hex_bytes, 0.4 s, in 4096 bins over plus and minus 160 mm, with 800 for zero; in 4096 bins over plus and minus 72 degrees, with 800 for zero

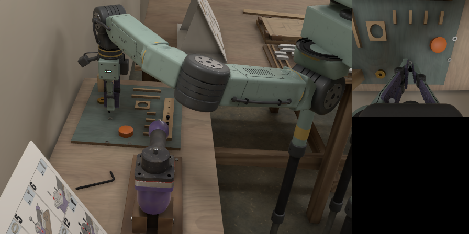R -144 606 1044, 0 100 0, -2 0 -100, 9. Camera 666, 3 52 85, 100 -6 0

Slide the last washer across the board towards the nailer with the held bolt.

804803847800800800FFF
